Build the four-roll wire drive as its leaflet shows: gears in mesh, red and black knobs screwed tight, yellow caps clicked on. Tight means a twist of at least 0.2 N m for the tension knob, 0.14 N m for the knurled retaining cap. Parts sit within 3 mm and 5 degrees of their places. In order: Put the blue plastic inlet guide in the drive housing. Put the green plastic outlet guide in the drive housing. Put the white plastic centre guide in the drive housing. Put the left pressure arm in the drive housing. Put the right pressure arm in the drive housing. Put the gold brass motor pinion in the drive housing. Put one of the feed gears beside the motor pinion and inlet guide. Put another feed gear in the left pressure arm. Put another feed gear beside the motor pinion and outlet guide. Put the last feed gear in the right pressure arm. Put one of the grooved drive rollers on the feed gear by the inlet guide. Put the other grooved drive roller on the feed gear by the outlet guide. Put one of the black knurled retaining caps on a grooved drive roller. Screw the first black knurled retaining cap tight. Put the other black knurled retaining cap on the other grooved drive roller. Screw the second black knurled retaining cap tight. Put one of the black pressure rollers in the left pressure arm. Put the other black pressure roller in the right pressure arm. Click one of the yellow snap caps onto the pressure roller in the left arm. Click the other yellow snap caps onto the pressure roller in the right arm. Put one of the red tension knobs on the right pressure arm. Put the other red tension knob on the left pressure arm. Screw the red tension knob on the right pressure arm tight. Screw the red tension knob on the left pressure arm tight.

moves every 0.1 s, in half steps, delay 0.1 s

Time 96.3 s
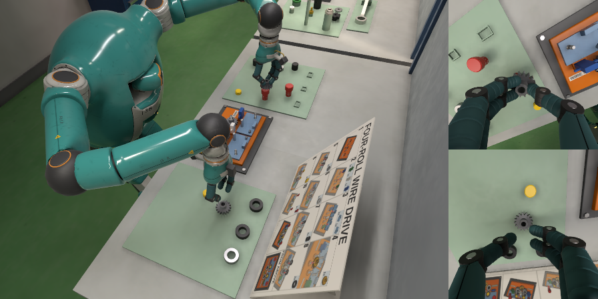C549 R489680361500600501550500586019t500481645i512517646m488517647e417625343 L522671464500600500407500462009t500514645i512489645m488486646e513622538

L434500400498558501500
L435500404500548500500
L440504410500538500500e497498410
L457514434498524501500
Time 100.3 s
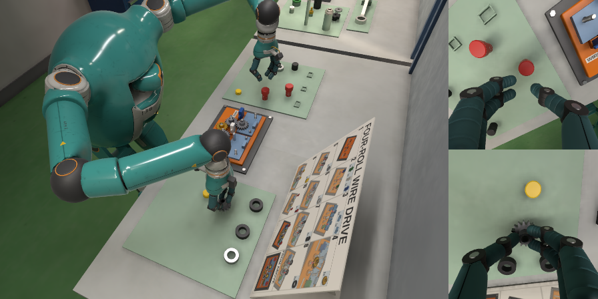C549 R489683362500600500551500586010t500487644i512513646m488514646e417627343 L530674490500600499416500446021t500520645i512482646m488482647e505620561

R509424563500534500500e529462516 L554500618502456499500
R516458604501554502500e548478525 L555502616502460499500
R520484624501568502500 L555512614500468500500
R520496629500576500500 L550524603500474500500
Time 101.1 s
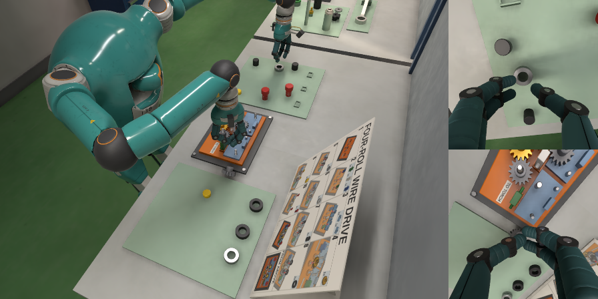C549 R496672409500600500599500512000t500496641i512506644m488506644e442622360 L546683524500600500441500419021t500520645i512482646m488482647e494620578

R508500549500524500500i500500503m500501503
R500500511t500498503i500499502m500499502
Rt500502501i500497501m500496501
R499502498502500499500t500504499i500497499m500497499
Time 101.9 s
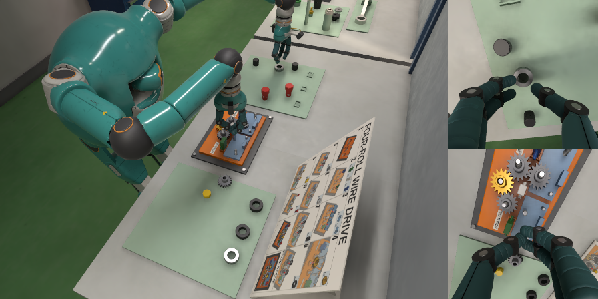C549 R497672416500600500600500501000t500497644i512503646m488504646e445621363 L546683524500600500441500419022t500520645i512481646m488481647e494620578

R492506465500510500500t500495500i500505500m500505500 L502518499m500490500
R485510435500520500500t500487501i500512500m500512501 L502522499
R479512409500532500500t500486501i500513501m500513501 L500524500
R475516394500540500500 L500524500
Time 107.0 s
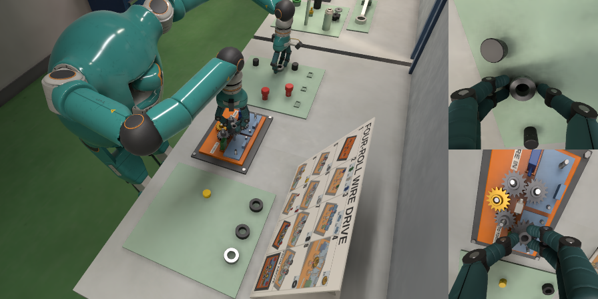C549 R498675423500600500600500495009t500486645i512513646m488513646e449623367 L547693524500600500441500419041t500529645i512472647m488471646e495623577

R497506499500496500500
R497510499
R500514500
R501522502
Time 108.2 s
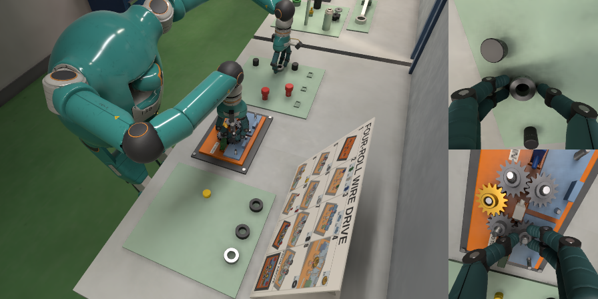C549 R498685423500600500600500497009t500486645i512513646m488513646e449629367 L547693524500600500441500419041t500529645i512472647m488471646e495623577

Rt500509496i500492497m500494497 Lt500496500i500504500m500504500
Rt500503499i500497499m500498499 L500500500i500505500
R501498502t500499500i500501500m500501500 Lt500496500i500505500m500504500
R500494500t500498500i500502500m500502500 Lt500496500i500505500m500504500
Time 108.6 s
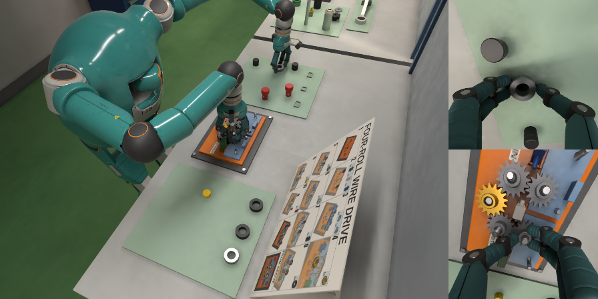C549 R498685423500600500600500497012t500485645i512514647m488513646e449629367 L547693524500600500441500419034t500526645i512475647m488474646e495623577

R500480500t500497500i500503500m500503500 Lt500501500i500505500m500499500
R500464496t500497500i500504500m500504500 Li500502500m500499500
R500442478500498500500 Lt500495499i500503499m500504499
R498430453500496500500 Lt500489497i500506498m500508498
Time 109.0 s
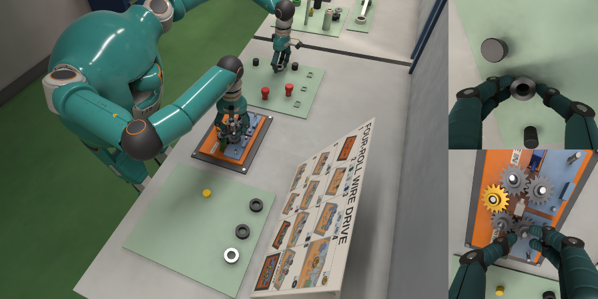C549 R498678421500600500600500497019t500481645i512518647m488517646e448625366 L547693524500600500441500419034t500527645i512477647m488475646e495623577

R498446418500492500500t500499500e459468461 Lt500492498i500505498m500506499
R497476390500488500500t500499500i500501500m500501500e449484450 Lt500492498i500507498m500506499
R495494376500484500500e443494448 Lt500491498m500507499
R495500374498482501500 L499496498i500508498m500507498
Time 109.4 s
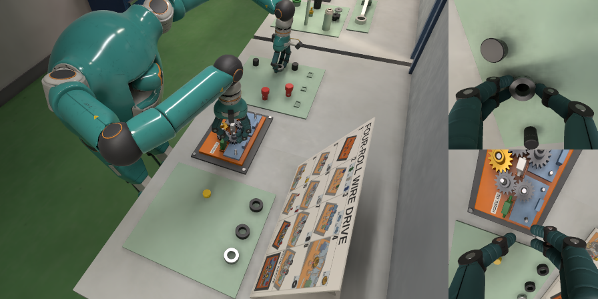C549 R497670399500600500600500506021t500480645i512519647m488519646e437621356 L547693524500600500441500419031t500525645i512478646m488476646e495623577

R495498376498482501500 L500482500t500490497m500508498
R495500376500480500500 L500460500
R496500373500480500500 L498430494500496500500i500508498
R497500375498480501500 L489412485500492500500t500489497i500509498m500509498
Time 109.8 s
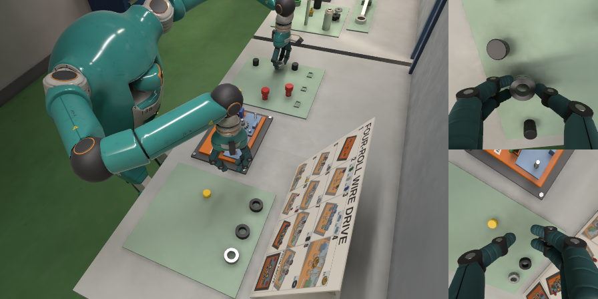C549 R496670372500600501598500520022t500480645i512519647m488519647e426622348 L546684523500600500442500419031t500525645i512478646m488476646e494621577

R495500376497480499500 L472424455500480500500t500487496i500510497m500510497
R495502376499482498500e475496487 L454452422500468500500
R496502373500482500500e484492494 L441476401501458502500e525496461
R497504380497484499500e499500498 L439492396501450502500
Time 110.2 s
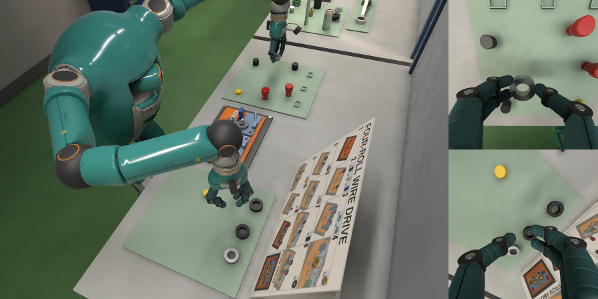C549 R495670344500600501594500533022t500480645i512519647m488519647e421621345 L537673509500600500461500408030t500524645i512478646m488476646e498618573

R497526395497488499500e500514500 L438498394500446500500
R497554416498490501500 L437502396500442500500
R499560452 L437500396500440500500
R500554485 L437500396500440500500
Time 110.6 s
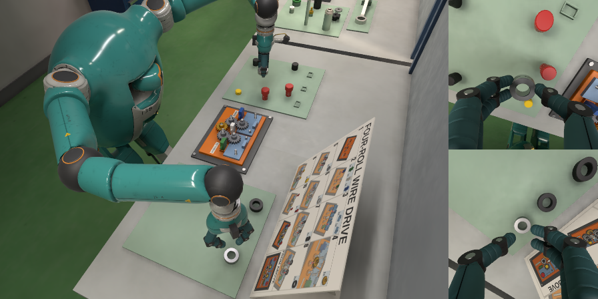C549 R494679326499600501592500540022t500480645i512519647m488519647e423626346 L523673486500600500502500400030t500524645i512478646m488476646e506620559

R500532500 L436500395500440500500
R501510502499500498500 L436500395500440500500
L436500395498444501500e522492397
L437500396498450501500e515492396
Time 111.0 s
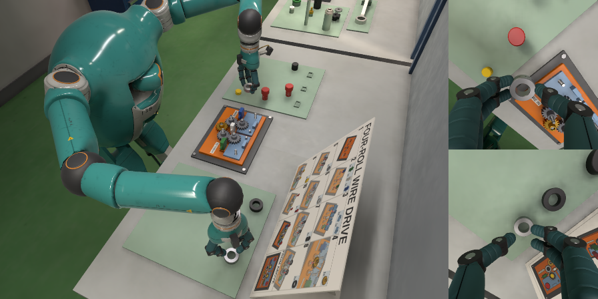C549 R494683326500600500592500540022t500480645i512519647m488519647e422628345 L509673463500600500544500410030t500524645i512478646m488476646e513620538

R500500500 L437500398500456500500
L443504407500464500500
L460512430497478499500
L477524460498490501500
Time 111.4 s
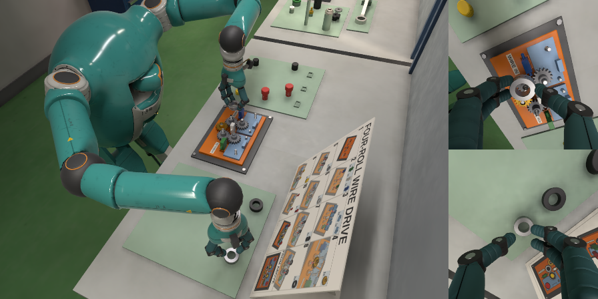C549 R494683326500600500592500540022t500480645i512519647m488519647e422628345 L497674444500600500566500425030t500524645i512478646m488476646e513620517

L489518485
hold
hold
hold
R500510500t500492500i500508500m500508500 L501508502
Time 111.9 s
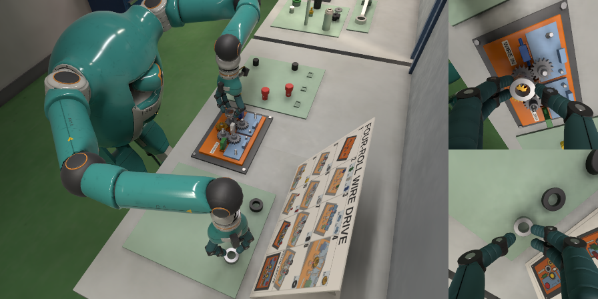C549 R494683326500600500592500540022t500480645i512519647m488519647e422628345 L495676442500600500567500426030t500524645i512478646m488476646e513622515

R498520501t500490500i500510500m500510500 L502516506
R499526503 L502520506
R500524500 L501518502
R500524500 L500518500
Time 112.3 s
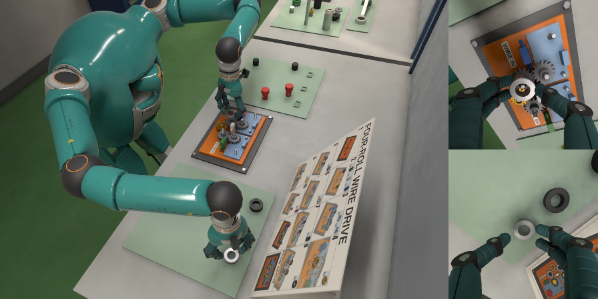C549 R494687326500600500592500540040t500471645i512528647m488528647e422630345 L496680443499600500567500426030t500524645i512478646m488476646e513624516

R500524500 L500518500
R500524500 L500518500
R500522500 L500518500
R500514500
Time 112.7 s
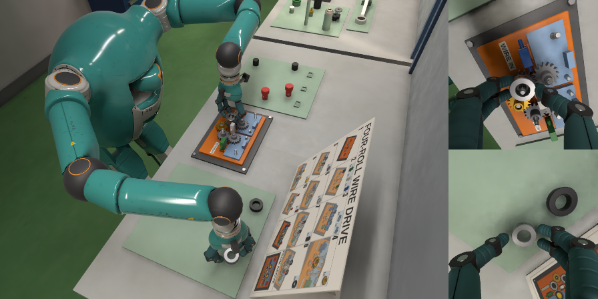C549 R494693326500600500591500540041t500470645i512529647m488529647e422633345 L496684443499600500567500426030t500524645i512478646m488476646e514626516

hold
L500500500
hold
Rt500504500i500495500m500496500 Lt500491497i500507498m500507498
Rt500505500m500495500 Lt500497499i500502499m500503499
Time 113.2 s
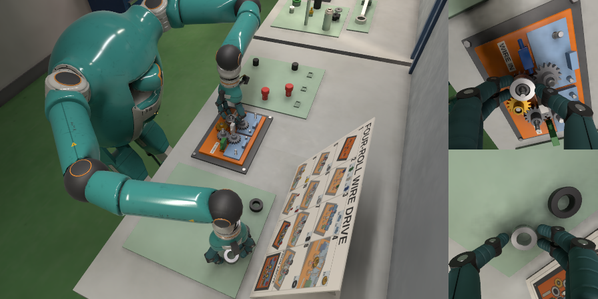C549 R494693326500600500591500540038t500472645i512527647m488527647e422633345 L496685443499600500567500426031t500525645i512478646m488476646e514626516

R499504498i500495500m500495500 L502498499t500501500i500499500m500499500
Rt500505500i500495500m500495500 Lt500502500i500498500m500498500
Rt500499500i500495500m500500499 L502494499t500502500
Rt500501500i500499500m500499500 L502482499i500499500m500499500
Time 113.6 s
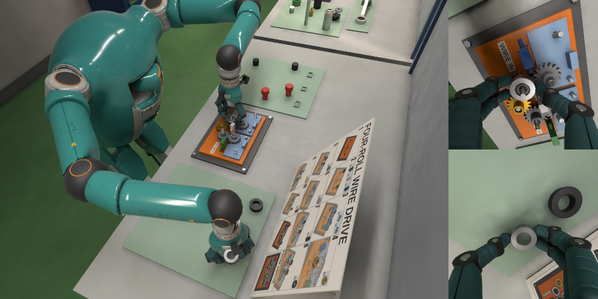C549 R494693326500600500592500540033t500474646i512524647m488525647e422633345 L496684443499600500567500425034t500526645i512476647m488474646e514626516

Rt500506499i500496499m500495499 L502464504500498500500
Rt500512497i500493498m500491498 L506442519500492500500i500499500m500501500
Rt500515495i500490497m500490497 L512432543500484500500i500498500m500501500
Rm500490497 L523448575502470499500m500500501
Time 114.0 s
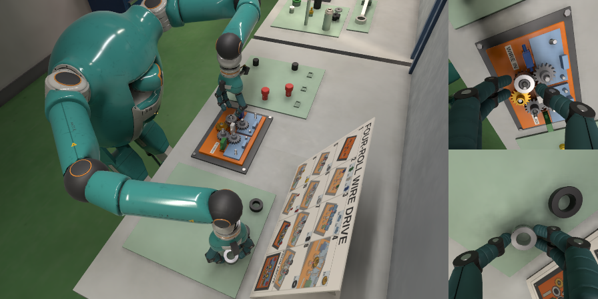C549 R494693326500600500592500540031t500475645i512523647m488524646e422633345 L497673447500600499571500430036t500527645i512475647m488474646e513620521

Ri500490497m500489497 L530474602502458499500m500499500e493476607
Rt500513496 L534492616501448502500e484484622
R502500499 L535500618501440502500e474488624
R502486499 L535502618502436499500e464488620
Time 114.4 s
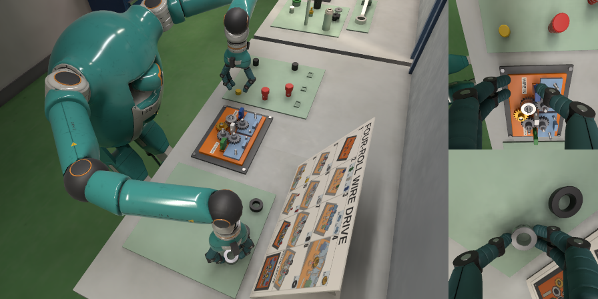C549 R494693326500600500591500540030t500476645i512522646m488524646e422633345 L504670471500600500592500462037t500527645i512474647m488474646e510616546

R500464500 L534500616502434499500
R499430503500496500500 L535498618500432500500
R498412512500488500500e501454502 L535498618500432500500
R499420548500466500500 L533500619502434499500
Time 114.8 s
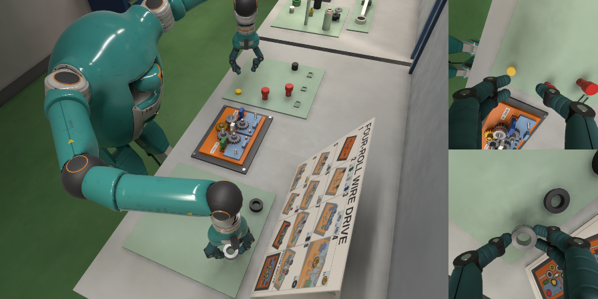C549 R494681327500600500590500544030t500476645i512522646m488524646e421627345 L512669496500600499599500512037t500527645i512474647m488473646e498613571

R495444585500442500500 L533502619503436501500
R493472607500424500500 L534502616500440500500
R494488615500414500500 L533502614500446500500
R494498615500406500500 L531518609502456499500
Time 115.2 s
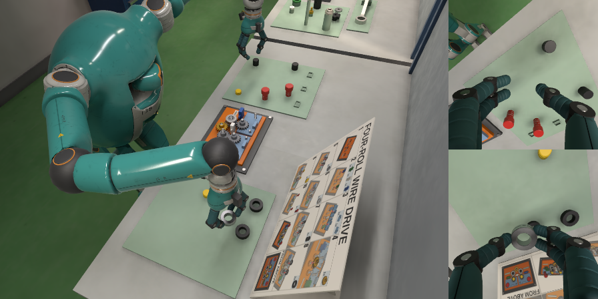C549 R493673349500600500555500584030t500476645i512522646m488524646e419623344 L519670522500600499584501554037t500527645i512474647m488473646e481610587

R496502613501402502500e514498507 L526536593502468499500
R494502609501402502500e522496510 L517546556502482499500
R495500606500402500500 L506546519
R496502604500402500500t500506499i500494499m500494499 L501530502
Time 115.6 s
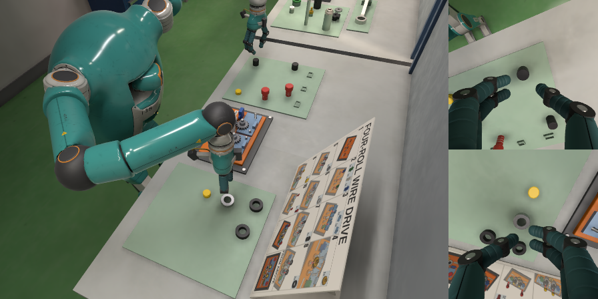C549 R492673376500600499474501597009t500488641i512513644m488514644e423623346 L523680535500600500574500567037t500527645i512474647m488473646e475609591

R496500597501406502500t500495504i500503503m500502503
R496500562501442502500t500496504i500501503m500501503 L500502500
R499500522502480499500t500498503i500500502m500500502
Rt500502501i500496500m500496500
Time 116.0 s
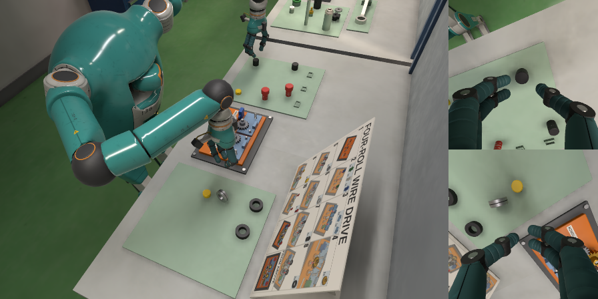C549 R491673387500600500442501581012t500485645i512514647m488514647e428624349 L523680535500600500574500567037t500527645i512474647m488473646e475609591

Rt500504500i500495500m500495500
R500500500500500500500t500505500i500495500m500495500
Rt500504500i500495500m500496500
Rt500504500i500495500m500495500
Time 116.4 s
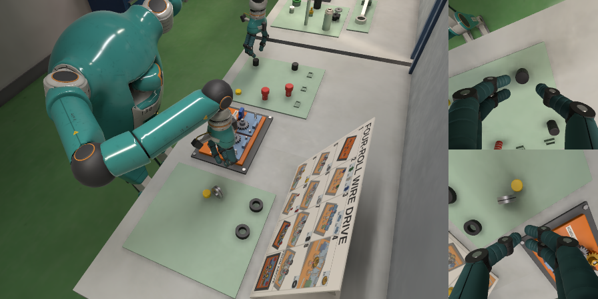C549 R491673387500600500442500581002t500490645i512509647m488509646e428625348 L523680535500600500575500567037t500527645i512474647m488473646e475609591

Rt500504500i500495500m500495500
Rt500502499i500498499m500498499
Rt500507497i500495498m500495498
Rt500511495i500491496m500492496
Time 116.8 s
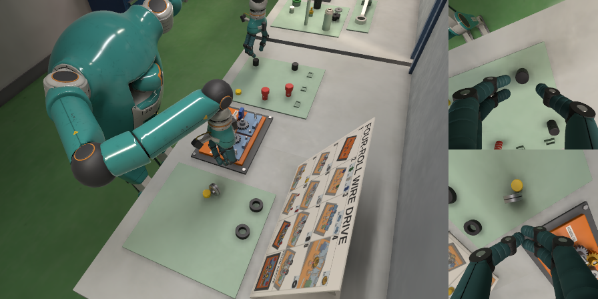C549 R491673387500600500442500581000t500494644i512504646m488505646e428625348 L523680535500600500575500567037t500527645i512474647m488473646e475609591

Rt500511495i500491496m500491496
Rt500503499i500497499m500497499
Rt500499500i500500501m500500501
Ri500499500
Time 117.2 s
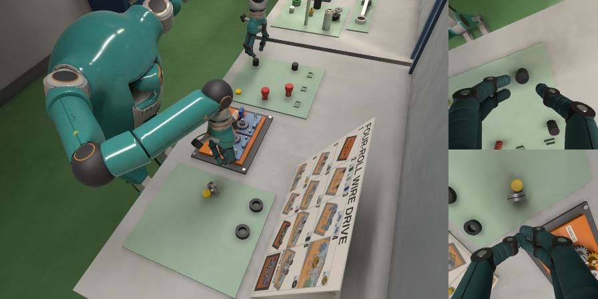C549 R491673387500600500442500581000t500495644i512504646m488504646e428625348 L523680535500600500575500567037t500527645i512474647m488473646e475609591

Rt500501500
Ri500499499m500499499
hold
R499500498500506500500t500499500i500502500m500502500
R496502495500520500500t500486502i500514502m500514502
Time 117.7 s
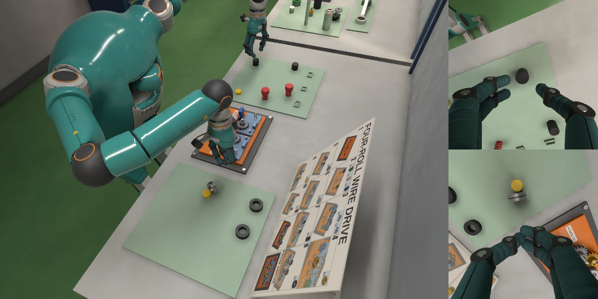C549 R491673387500600500442500582000t500495645i512504646m488504646e428625348 L523680535500600500575500567037t500527645i512474647m488473646e475609591

R492504491500536500500t500474501i500522501m500527501
R489504489500550500500t500472500i500528500m500525500
R489504489500558500500i500521499m500520499
R489504489500562500500
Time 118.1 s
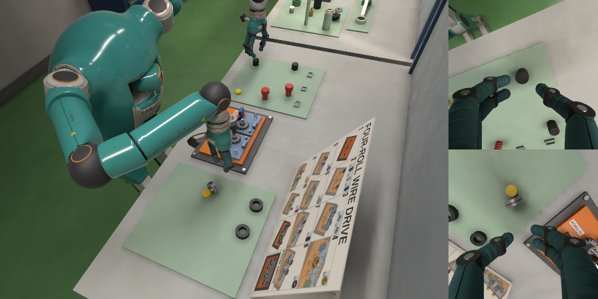C549 R489674385500600500469501595042t500469646i512527647m488528647e425625347 L523680535500600500575500567037t500527645i512474647m488473646e475609591

R491502489500564500500
R491502489503564501500e486492493
R489504489503564501500
R490504491500562500500
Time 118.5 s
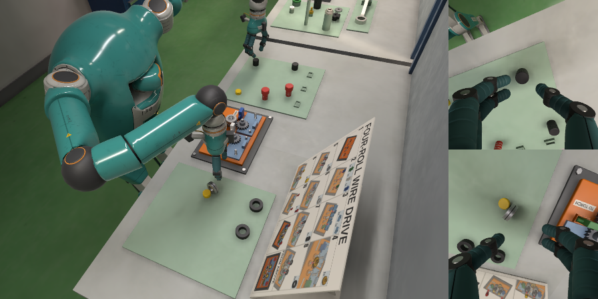C549 R487674382500600500517500599055t500463645i512536646m488536647e422624345 L523680535500600500575500567037t500527645i512474647m488473646e475609591

R492502491500562500500
R491504489500562500500
R489504489500554500500
R489504489500542500500
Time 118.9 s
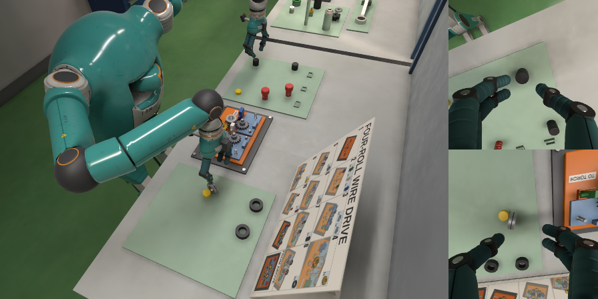C549 R485675380500600500563500578055t500463645i512536646m488536647e419624344 L523680535500600500575500567037t500527645i512474647m488473646e475609591

R494502492500526500500
R498502496501512502500
hold
hold
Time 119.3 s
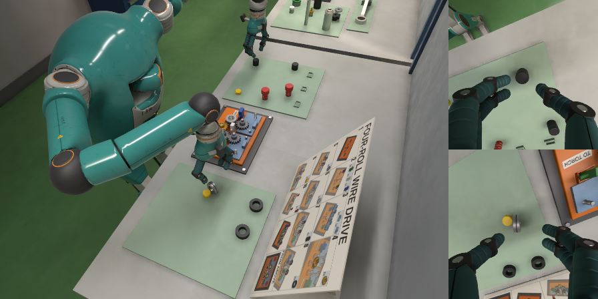C549 R484676379500600500572500569055t500463645i512536646m488536647e419624344 L523680535500600500575500567037t500527645i512474647m488473646e475609591

hold
R501510497500528500500
R502520495500556500500
R504530494502558499500e495506498
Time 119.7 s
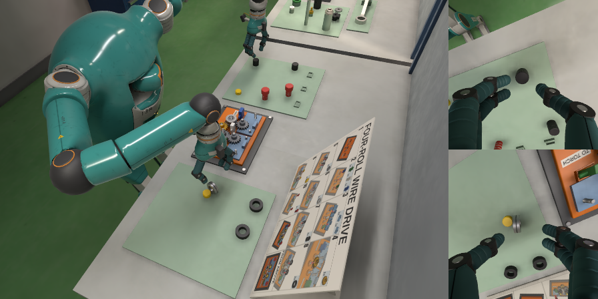C549 R484677378500600500581500558055t500463645i512536646m488536647e419625344 L523680535500600500575500567037t500527645i512474647m488473646e475609591

R504536494501546497500e497506499
R501540497500526500500
R500540500500508500500
R502522499
